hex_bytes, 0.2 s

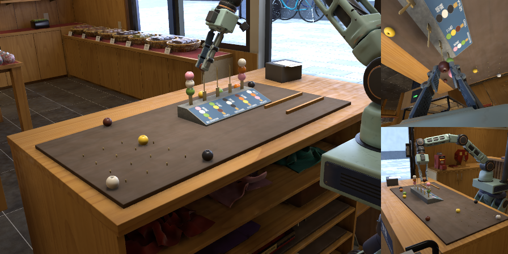R 31 285 1361, -43 87 -22, 45 0 -89, 27. Base. Camera 468, -2 35 94, 100 5 0

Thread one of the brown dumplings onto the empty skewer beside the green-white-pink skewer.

8678028BC800800800D7E800800800
